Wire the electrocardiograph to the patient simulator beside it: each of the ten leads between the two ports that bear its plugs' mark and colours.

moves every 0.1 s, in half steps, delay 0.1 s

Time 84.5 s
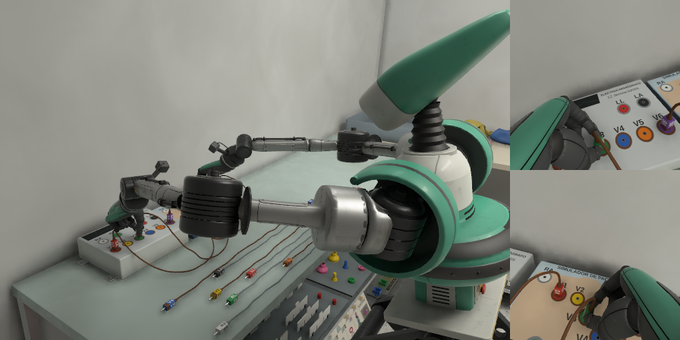C519 R453635565473593474429499571000t515536624i517557625m507545563r490543556l478542551e570588556 L420633502518592533587501450000t508464623i517444625m506455563r490457556l478459551e479569406

hold
hold
hold
hold
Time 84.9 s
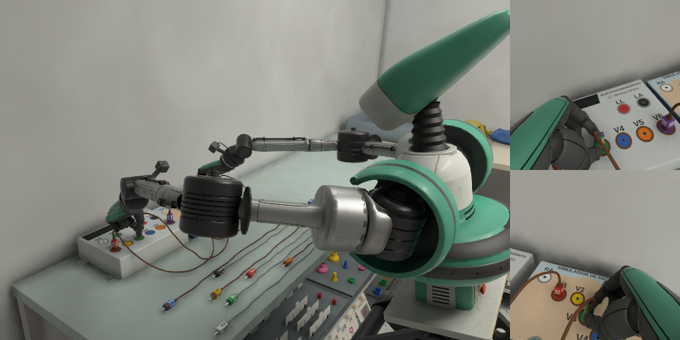C519 R453635565473593474429499571000t515536624i517557625m507545563r490543556l478542551e570588556 L420633502518592533587501450000t508463623i517444625m506455563r490457556l478459551e479569406

hold
hold
hold
hold
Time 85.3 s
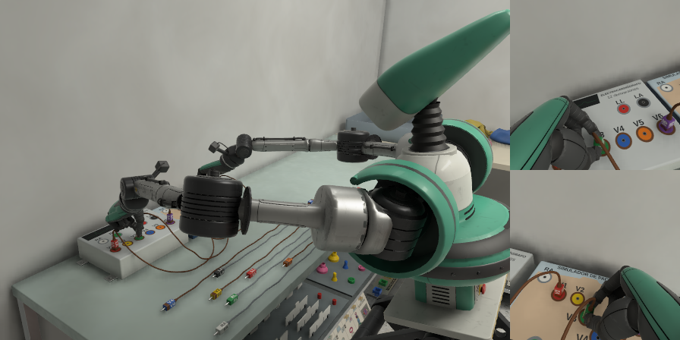C519 R453635565473593474429499571000t515536624i517557625m507545563r490543556l478542551e570588556 L420633502518592533587501450000t507463623i517445625m506455563r490457556l478459551e479569406

hold
L499508498
L499506498
Lt510478491i503521490m500500502r500500502l500500501
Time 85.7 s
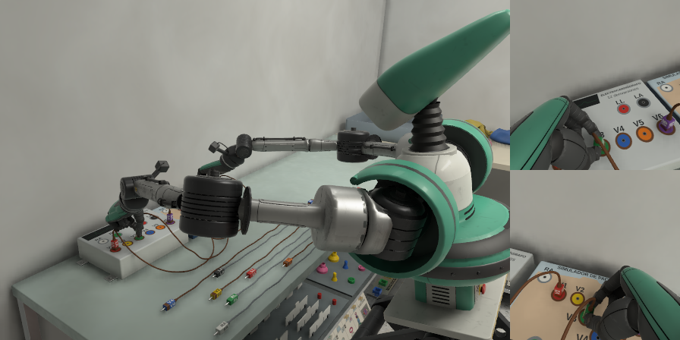C519 R453635565473593474429499571000t515536624i517557625m507545563r490543556l478542551e570588556 L420632502518592533587501450000t507463623i517445625m506455563r490457556l478459551e479569406

L499506498t509495499i501504498m500500504r500501504l500501503
Lt508507501i498492500m500502508r500501506l500501505
Lt508509502i497490501m500501509r500501504l500502504
Lt507509501i498490501m500502505l500501504
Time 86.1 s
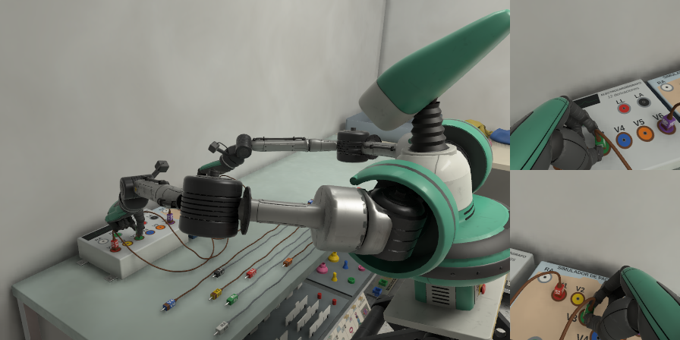C519 R453635565473593474429499571000t515536624i517557625m507545563r490543556l478542551e570588556 L420633502519593533587500450005t514468624i516439625m506457570r490459561l478460556e479569406

Lt502505500i498495500m500500503r500500502l501500504
Rt505531485m500500499 Lt500501500i499499500m500500502l501500504
Lr500500502l501500505
Li500501500r500500502l501501504
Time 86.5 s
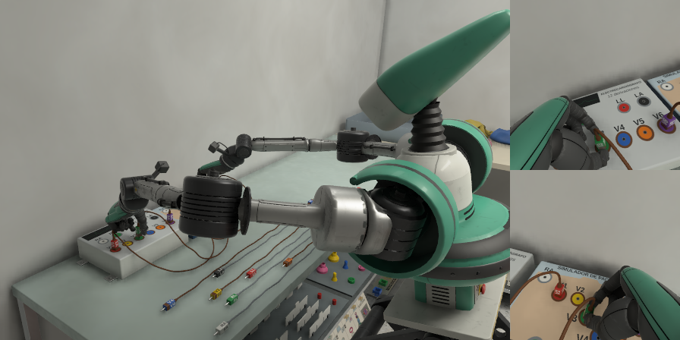C519 R453635565473593474429499571000t515536624i517558625m507545563r490543556l478542551e570588556 L420633502518593533587500450012t516473624i515434626m506457574r490459564l479461560e479569406

L500500500
Lr500501501
L498498501r500501501
L498494501
